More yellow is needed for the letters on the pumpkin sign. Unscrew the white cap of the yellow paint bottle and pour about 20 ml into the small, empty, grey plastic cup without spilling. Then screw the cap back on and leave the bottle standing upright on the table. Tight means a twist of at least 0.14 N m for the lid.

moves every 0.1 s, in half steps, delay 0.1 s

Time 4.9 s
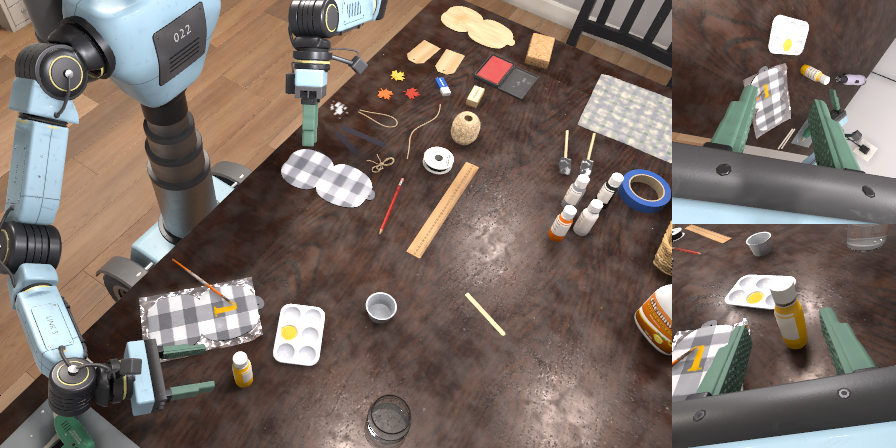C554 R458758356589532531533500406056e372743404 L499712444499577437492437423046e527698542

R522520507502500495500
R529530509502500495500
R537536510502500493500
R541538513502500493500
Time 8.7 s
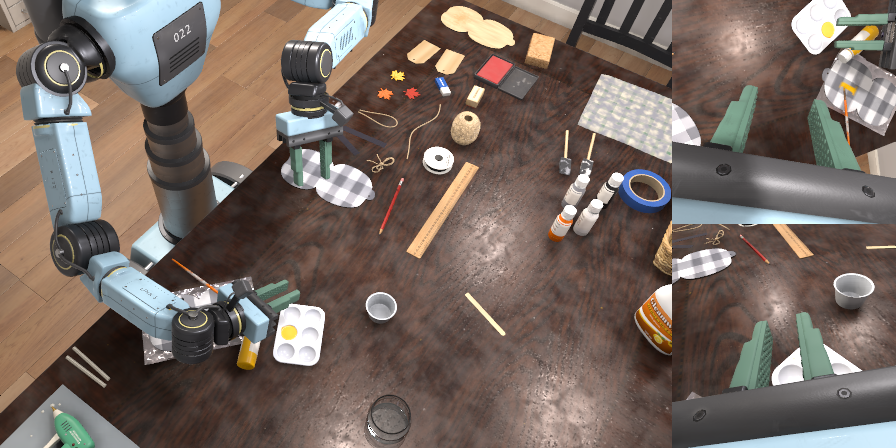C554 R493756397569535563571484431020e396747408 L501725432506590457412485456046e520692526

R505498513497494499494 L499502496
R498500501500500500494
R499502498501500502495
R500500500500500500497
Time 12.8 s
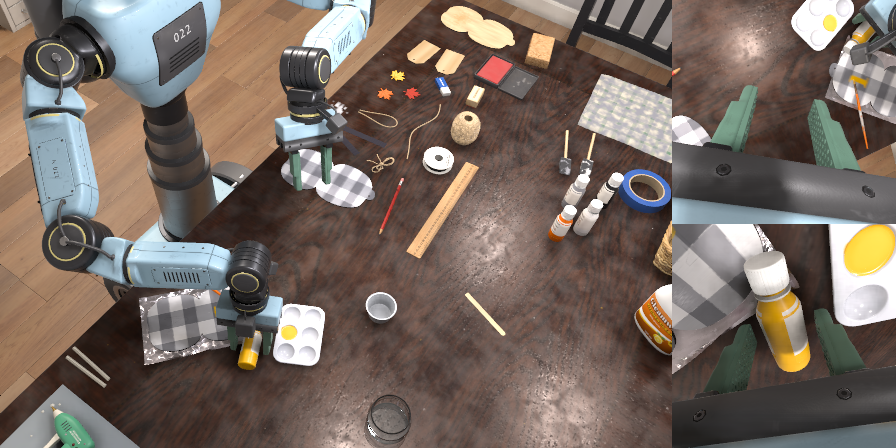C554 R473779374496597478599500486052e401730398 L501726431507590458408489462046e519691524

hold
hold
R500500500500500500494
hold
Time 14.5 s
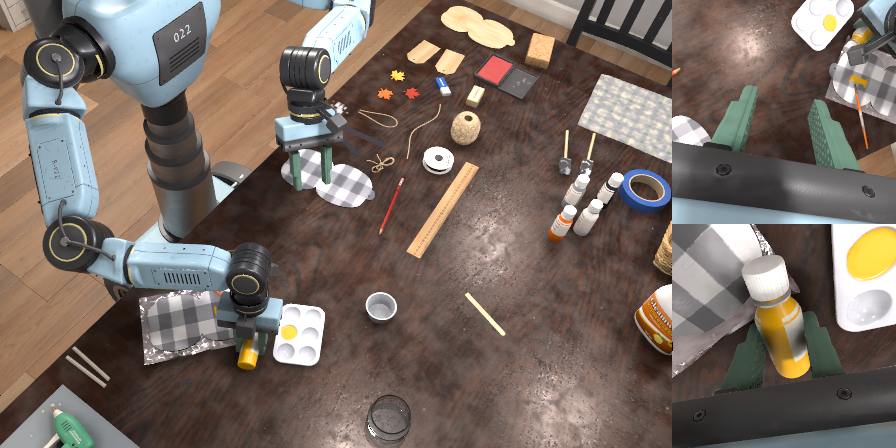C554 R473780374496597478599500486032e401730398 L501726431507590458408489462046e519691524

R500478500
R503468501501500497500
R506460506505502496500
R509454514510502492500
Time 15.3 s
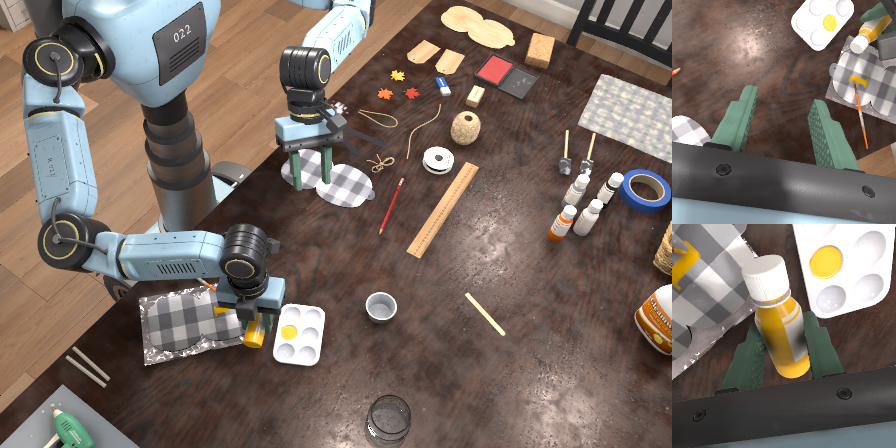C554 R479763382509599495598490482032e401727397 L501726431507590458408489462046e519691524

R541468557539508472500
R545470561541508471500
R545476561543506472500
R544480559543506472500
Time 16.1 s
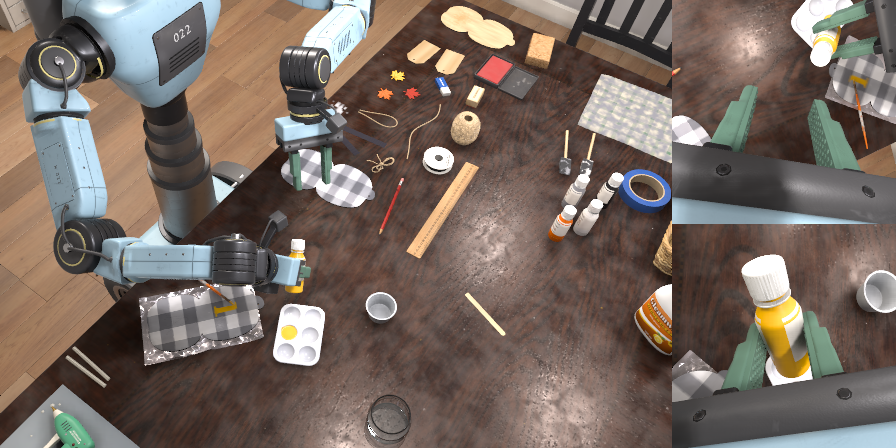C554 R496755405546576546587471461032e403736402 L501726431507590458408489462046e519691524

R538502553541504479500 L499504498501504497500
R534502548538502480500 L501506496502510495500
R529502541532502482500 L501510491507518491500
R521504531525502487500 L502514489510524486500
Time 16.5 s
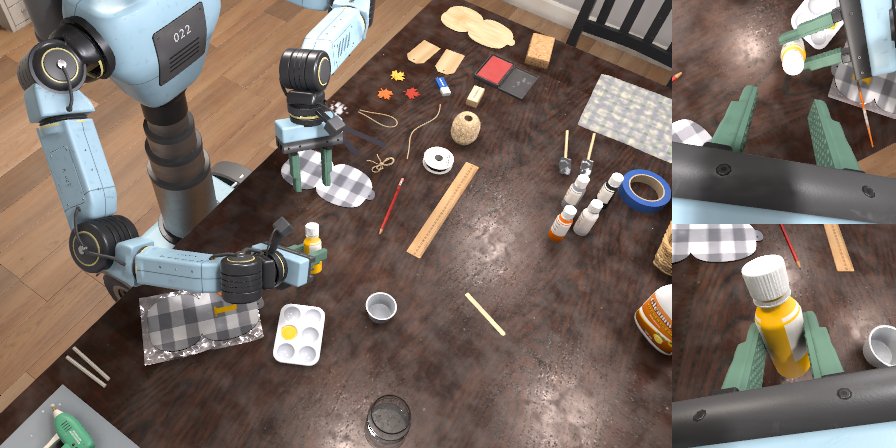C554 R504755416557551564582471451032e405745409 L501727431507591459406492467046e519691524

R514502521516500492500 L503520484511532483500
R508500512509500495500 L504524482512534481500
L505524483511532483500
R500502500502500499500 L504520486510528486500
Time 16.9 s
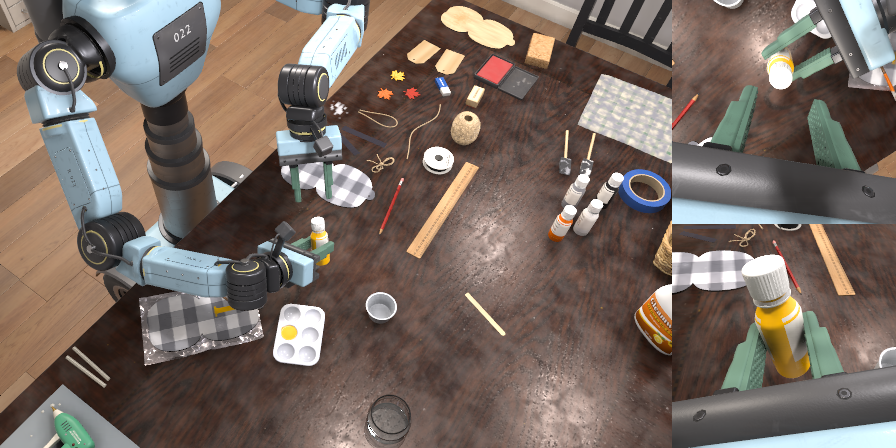C554 R506755420560541569580472447032e407748413 L501732427510593465401506489046e515691519

R500500500 L503516490507518489500
L502512493504510494500
L501506496501504497500
hold
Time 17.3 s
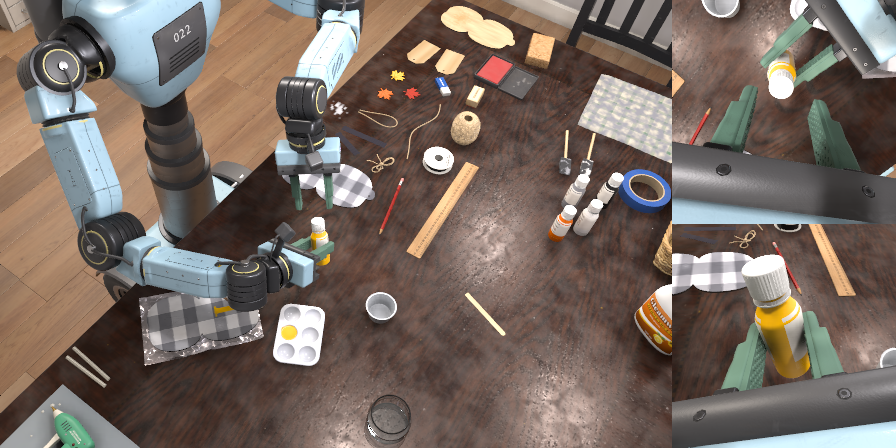C554 R506755420560540569580472447032e407749414 L502735425511594468401513502046e512691515

hold
hold
L502508499500500500493
L505516496
L506526494
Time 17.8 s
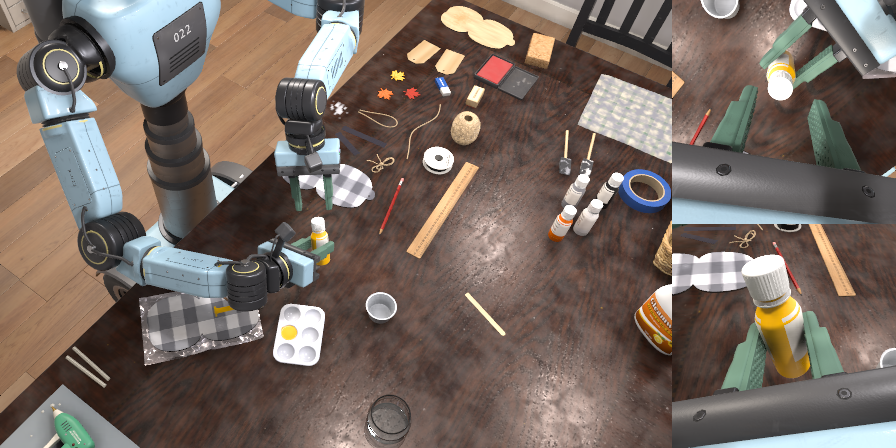C554 R506755421560540569580472447032e407749413 L502736425512594468401513502039e512692515

L507532491
L507534489
L505532490
L503526490
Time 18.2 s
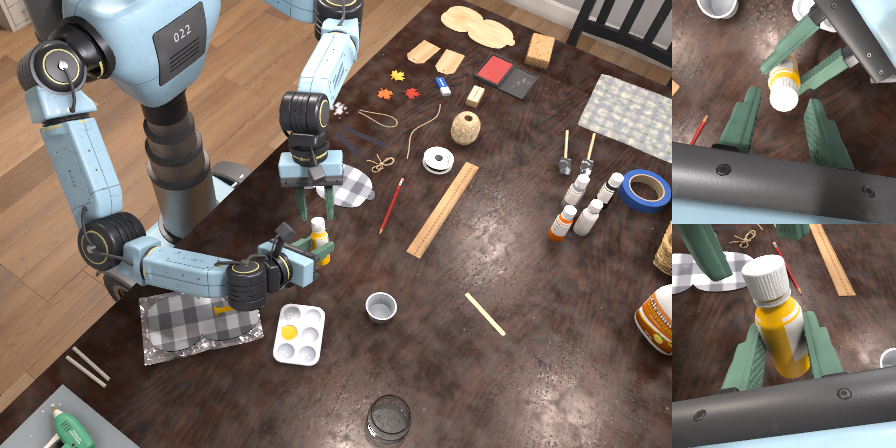C554 R507755420560540569580472447032e407749413 L504742423512594468401513502039e511695513

L502518495
L501508497
hold
hold
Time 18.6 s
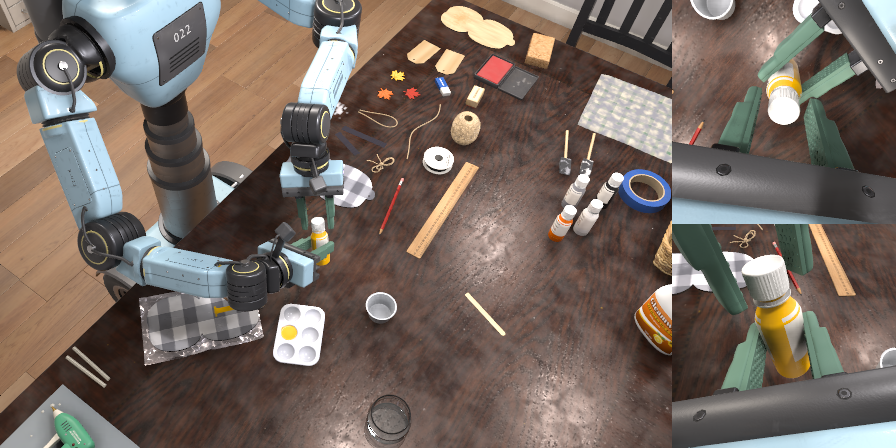C554 R506755420560540569580472447032e407749413 L504746422512594468401513502039e511697513

L500500500500500500461
hold
hold
hold
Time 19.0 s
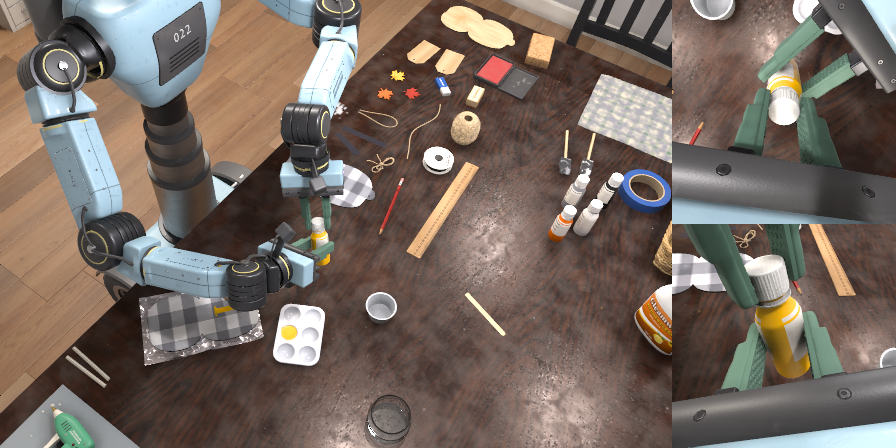C554 R506755420560540569580472447032e407749413 L504746422512594468401513502025e511697513

hold
hold
R500500500500502500500 L500500500499490504500
R500500500500504500500 L500500500496476508500
R500500500501506497500 L500500500494462513500
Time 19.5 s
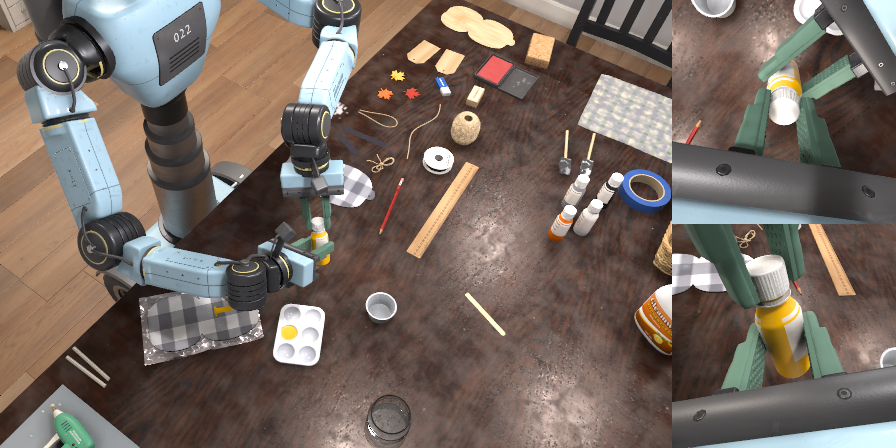C554 R506755420560540569580472447032e407749414 L504746422512594468401510495024e511697513

R500498500501508497500 L500500500493450517500
R501498497501510497500 L499500498493438522500
R501498497502512495500 L499500498490426525500
R502500499502512495500 L500500500489414529500
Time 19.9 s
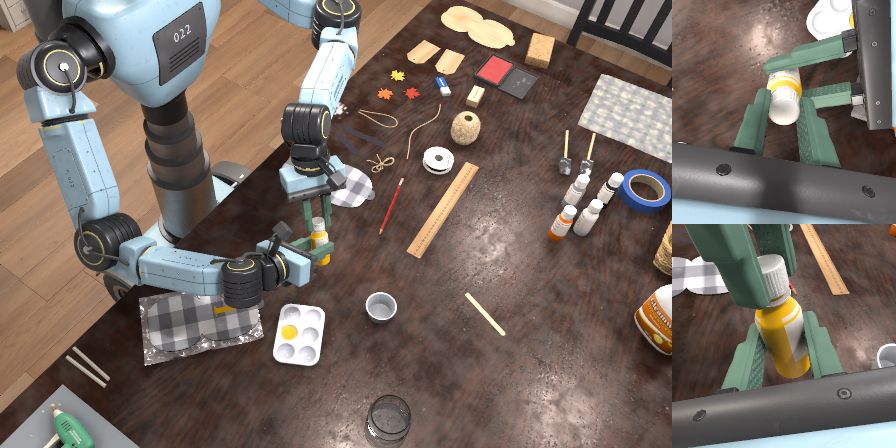C554 R507755420566538565575470441032e404751414 L504746422511594468412494452024e510698513

R500498500502512495500 L500500500488406532500
R500500500503512497500 L500500500488402532500e498518501
R500498500503512497500 L500500500486402532500
R502498499503512497500 L500500500486402532500
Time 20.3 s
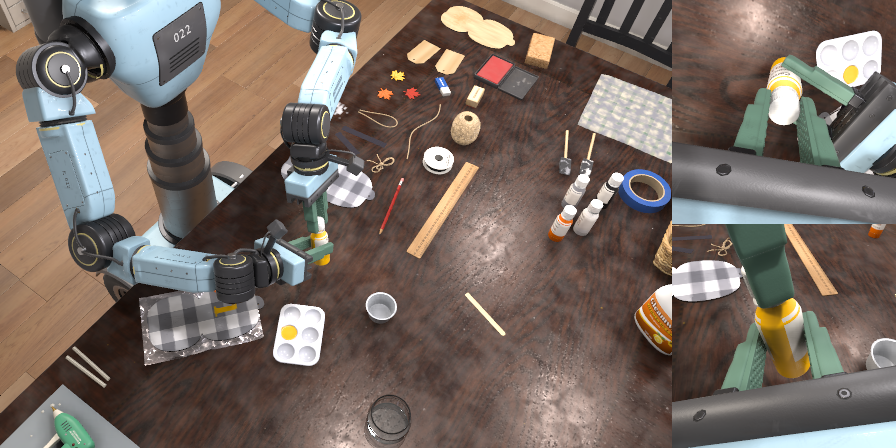C554 R507755420572536560570469435032e401753416 L504746422511594469459476412024e510700512

R502498499502514495500 L500498500486402532500
R499500498503514497500 L499500498486402532500
R499500498503512497500 L499500498488402532500
R502498499503512497500 L502500499488402532500
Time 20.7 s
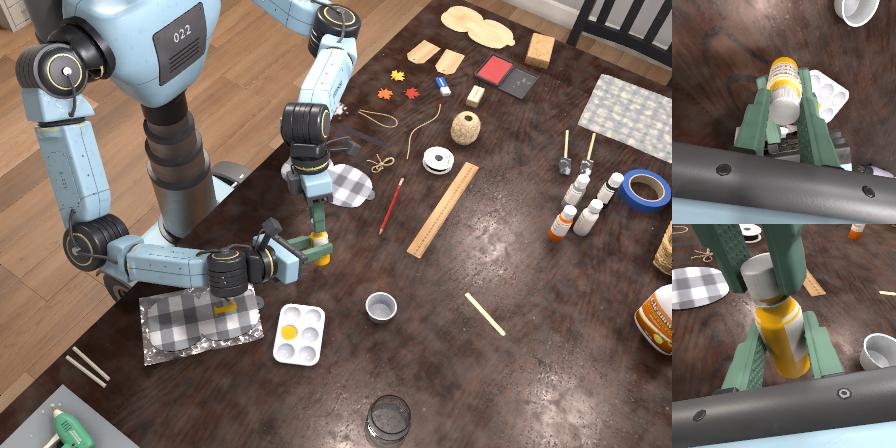C554 R507755420578533553562467428032e397756418 L504745422511594468534466412024e510703512

R502500499503514497500 L502500499486402532500e496524499
R500498500503514497500e489514517 L502500499486402532500
R500500500503512497500 L500500500488402532500
R500500500503512497500 L500500500488402532500
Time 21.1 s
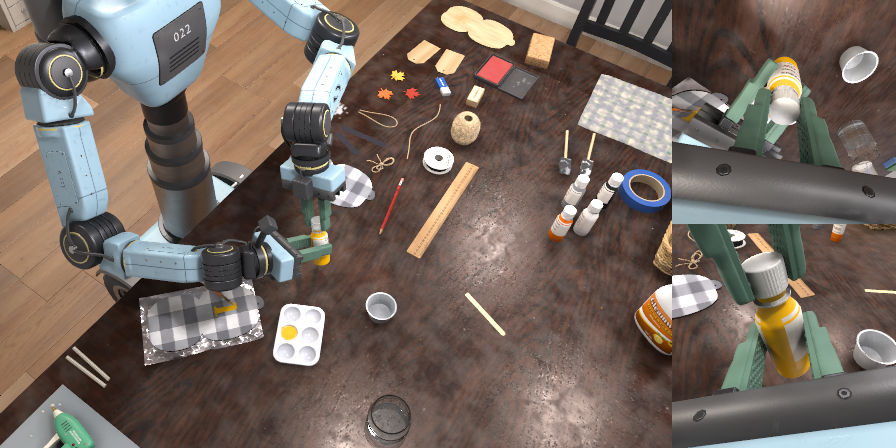C554 R507755420584529546554467422032e394759421 L504745422511594468589477461024e509707512

R500498500501514497500 L502500499487402530500
R500498500501514497500 L500500500488402532500
R500498500503512497500 L502500499488400532500
R502500499503512497500 L502500499488400532500
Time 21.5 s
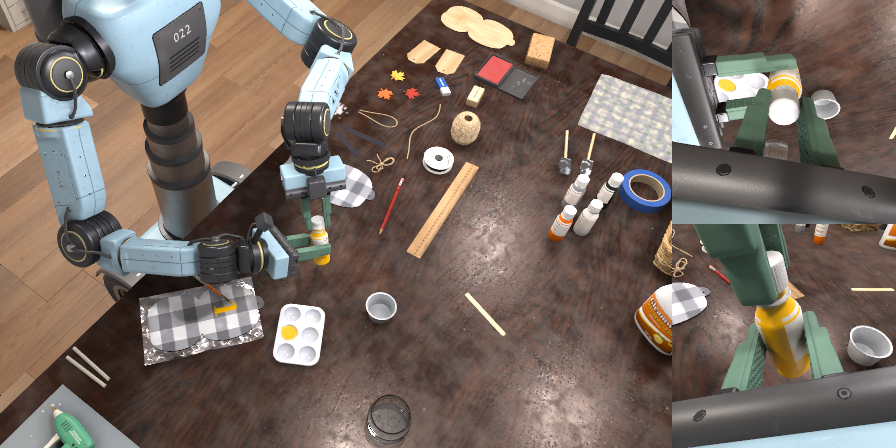C554 R507755419589526538545467417032e391762423 L504745422511594468595500532024e507711511

R502498499501512496500 L502500499488402532500
R500500500501512496500 L500500500488402532500
R499498498501514496500 L500500500488402532500e482528491
R499500498501514496500 L500500500488402532500
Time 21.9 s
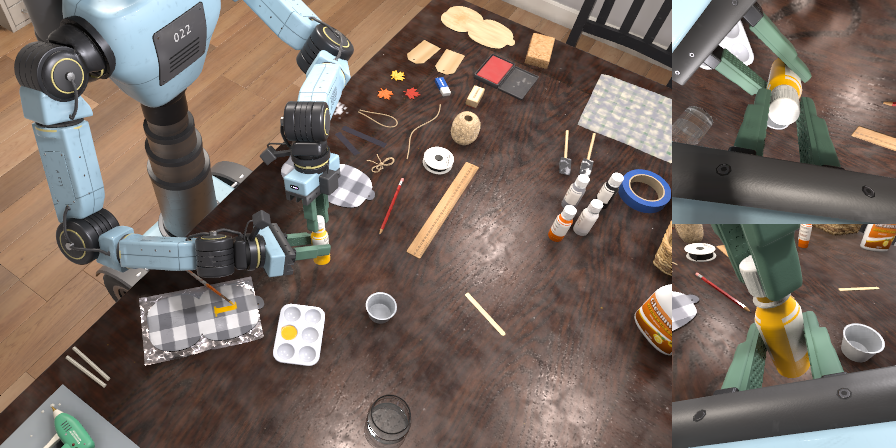C554 R508755419593522528535466412032e388765427 L504745422511594468538526589024e504716510

R500500500501512496500 L500502500489400534500
R500498500501512496500 L502500499489402534500e495506498
R500498500501512496500 L500500500488404532500
R500496500501512496500 L502500499487410530500e502498499
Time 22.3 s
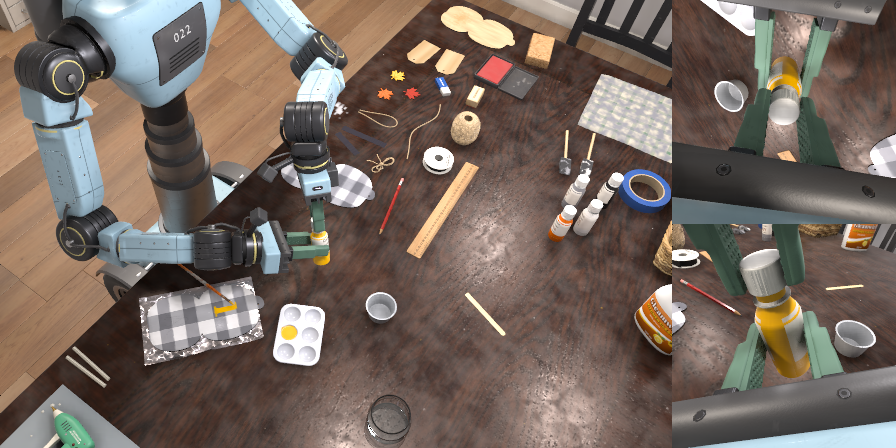C554 R508755419596520520526467409032e387767430 L504745422511594468472534590024e502719509

R498498501501510496500 L500500500488420527500
R500498500501508496500 L500498500491434522500
R500500500501506497500 L500496500493450517500
L499492503496466512500
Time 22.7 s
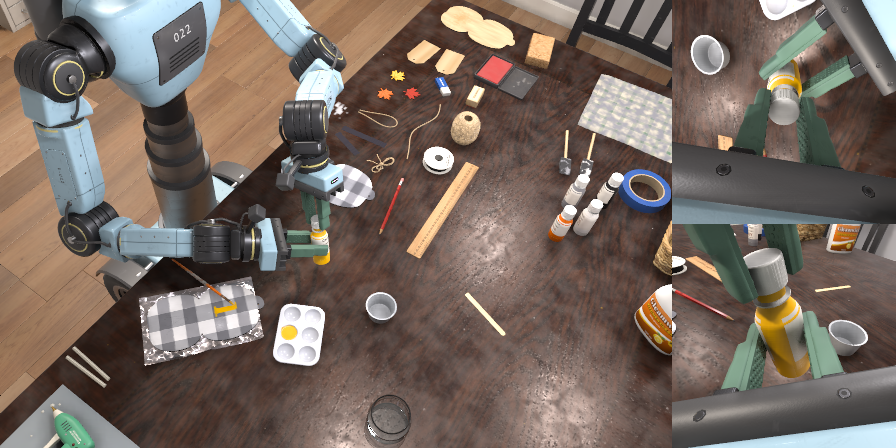C554 R508754419598517513518467407032e386769435 L504744422512594468422529555024e501720509

R500500500500502500500 L499490504498478507500
R500500500499502498500 L499494503499488504500
hold
R500500500
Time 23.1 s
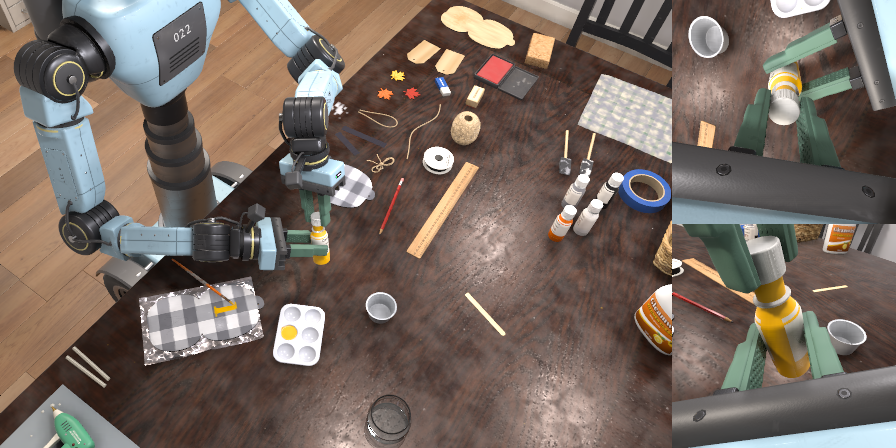C554 R508755419598516512517467407032e386769436 L504743423512594468415526546024e501721509

hold
L500498500
L499492503
L498484505
R504500494498498501500 L496474508
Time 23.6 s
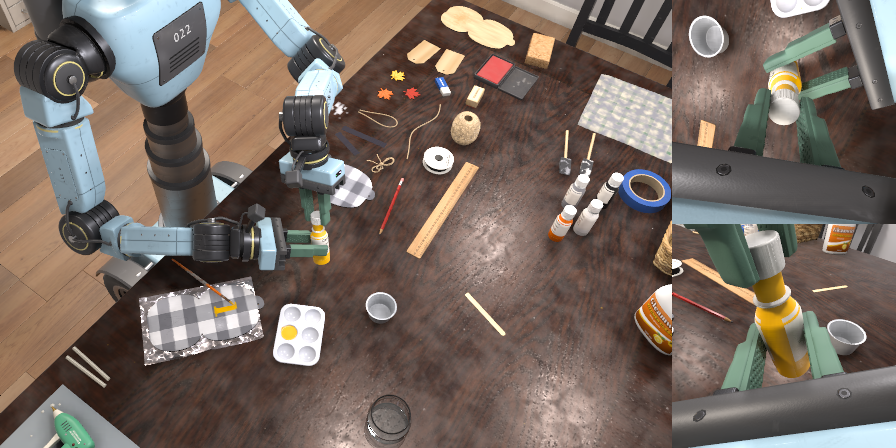C554 R508755419598516512517467407032e386769436 L504742423512594468415526546024e501720509

R512502487494498502500 L495470510
R525504474491496503500 L497474510
R537508461485494505500 L498480507
R550510444480492509500
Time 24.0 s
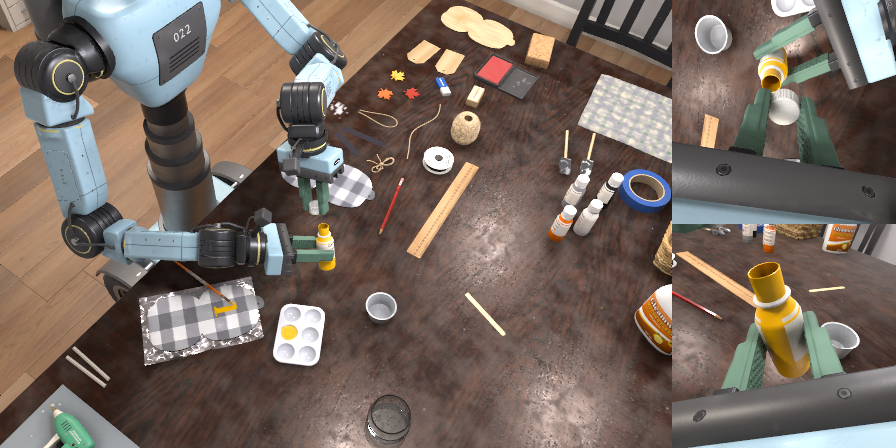C554 R513755413597519514521460410032e391766430 L503736425512594468415526546024e502718509

R561514432476492511500
R570518422474490511500e582448456 L500500500
R572522422473490514500e592440466
R568522427473490514500
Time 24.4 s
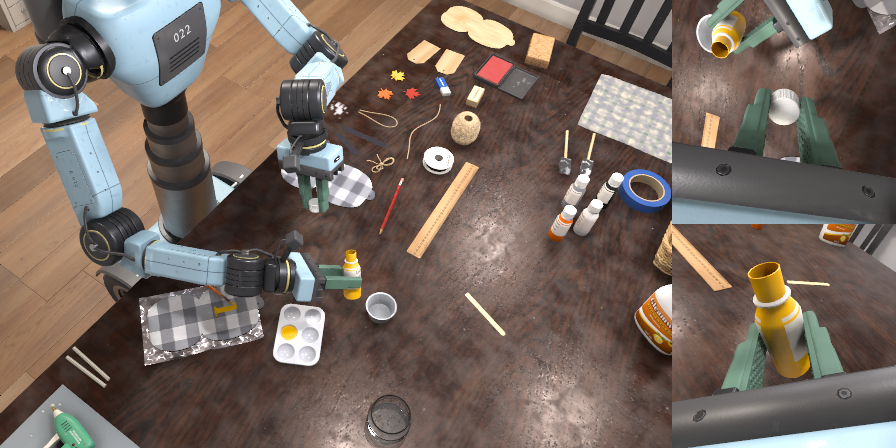C554 R525758400595528517529449419032e403758422 L503736425512594468415526546024e502718509

R560522434476492511500
R547522445482494509500
R535518460486496507500
R523514475489498504500
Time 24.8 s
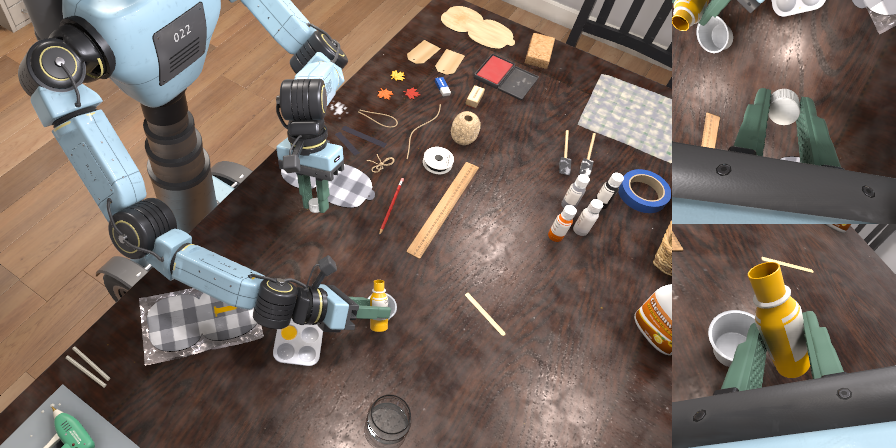C554 R538763387591538517539439431032e424741417 L503736425512594468415526546024e502718509

R514508485494498502500
R506504494
hold
hold
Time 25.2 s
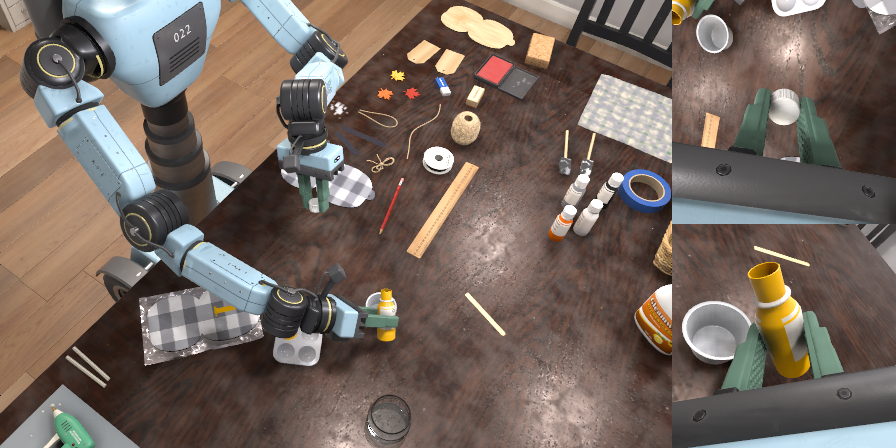C554 R540764385590539517540437433032e428737418 L503736425512594468415526546024e502718509

hold
R499502498496500499500
R501502497491500499500
R503504497485500499500
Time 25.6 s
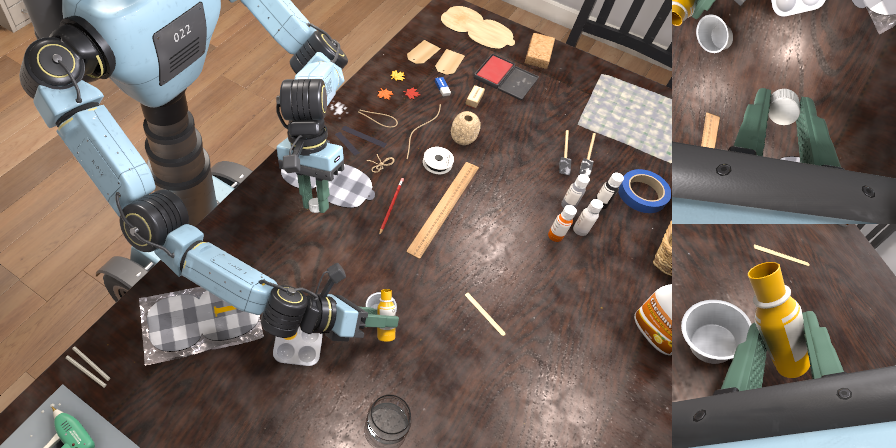C554 R540764385591539516540436434032e428737418 L503736425512594468415526546024e502718509

R503506497478500499500
R502506495471500497500
R502506493467500497500
R501504491465500497500
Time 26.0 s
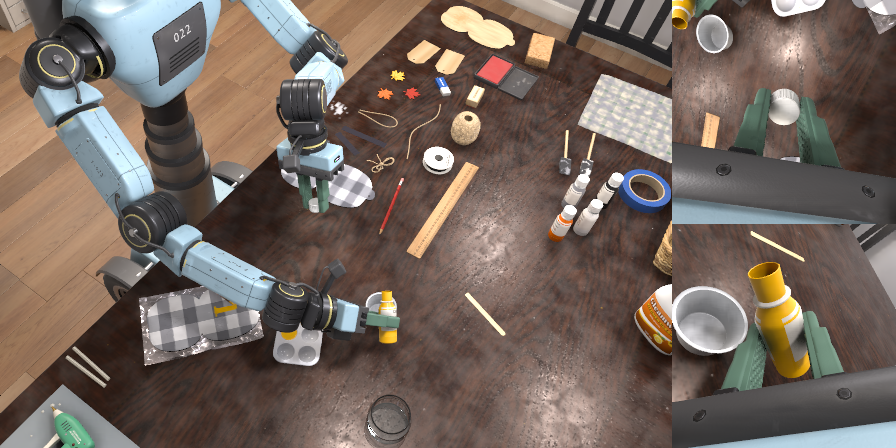C554 R540766383591540508538423449032e426740418 L503736425512594468415526546024e502718509

R502502493465500497500
R501504496467500497500
R501506496467500497500
R501504496468500499500
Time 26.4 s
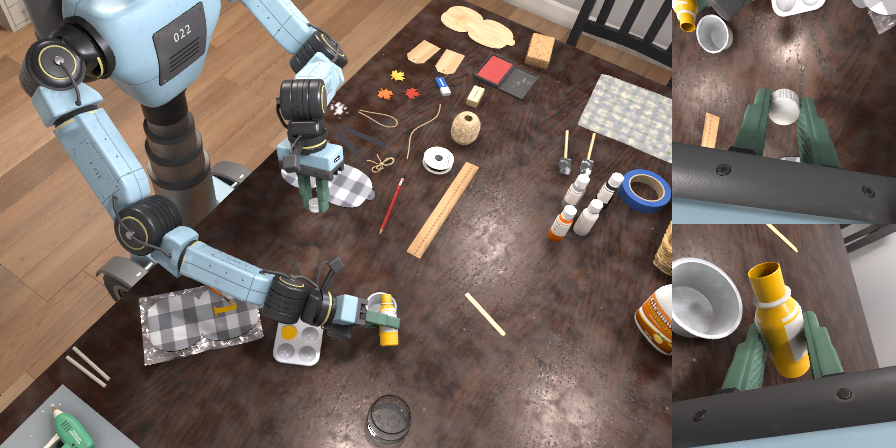C554 R541767382592539498536412470032e424743418 L503736425512594468415526546024e502718509

R499504498466500499500
R500502500465500497500
R500500500467500497500
R500496500471500497500e493514509
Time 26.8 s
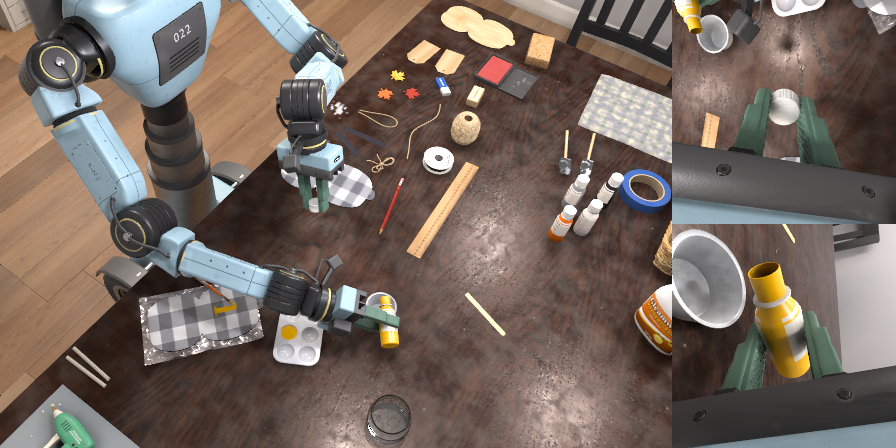C554 R541767382593535488535407493032e421745419 L503736425512594468415526546024e502718509

R500492500474500499500
R501492502480500498500
R501496502489500500500
R500498500496500499500
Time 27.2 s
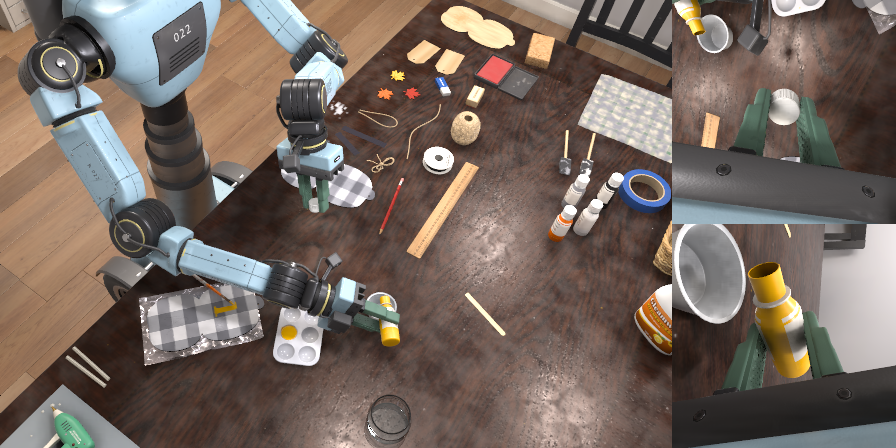C554 R541766382593533483534406506032e420747420 L503736425512594468415526546024e502718509

hold
hold
hold
hold
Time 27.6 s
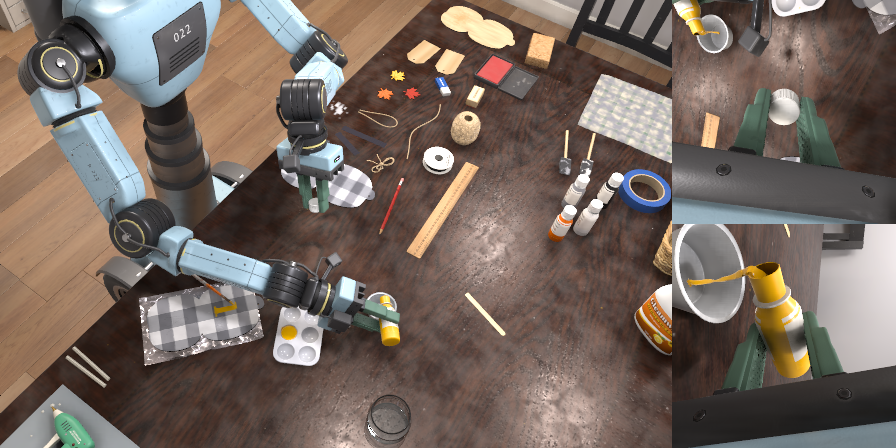C554 R541766382593532483534406508032e420747420 L503736425512594468415526546024e502718509

hold
hold
hold
hold
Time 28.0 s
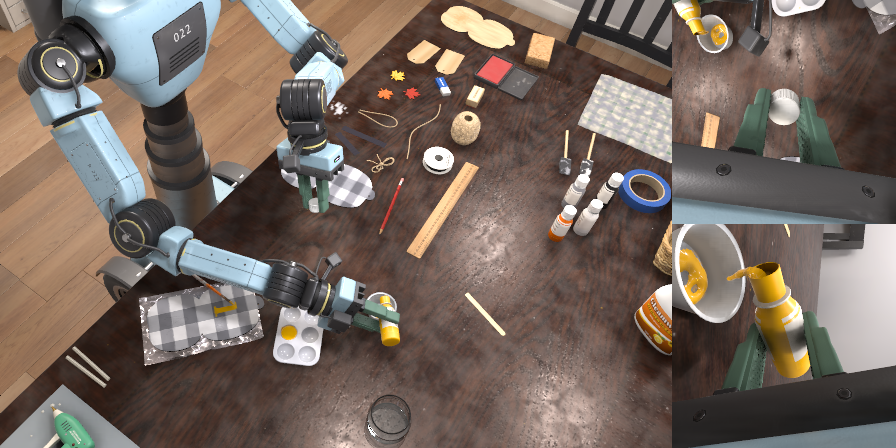C554 R541766382593532483534406507032e420747420 L503736425512594468415526546024e502718509

hold
hold
hold
hold
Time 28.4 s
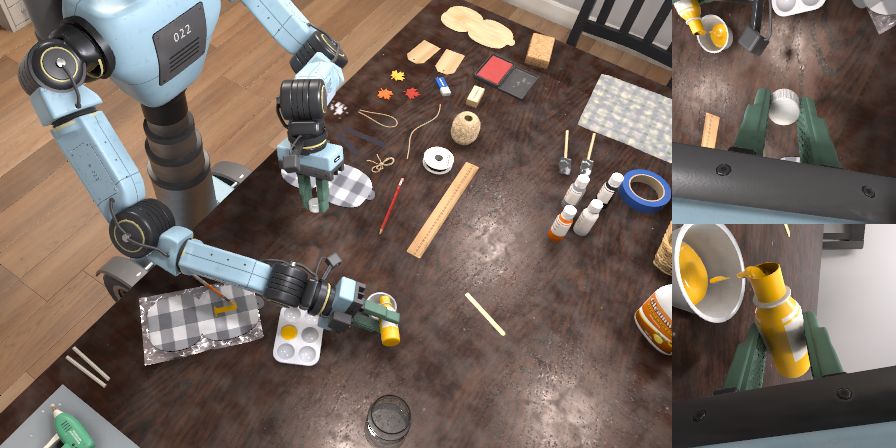C554 R541766382593532483534406507032e420747420 L503736425512594468415526546024e502718509

hold
hold
hold
R499492503484498497500
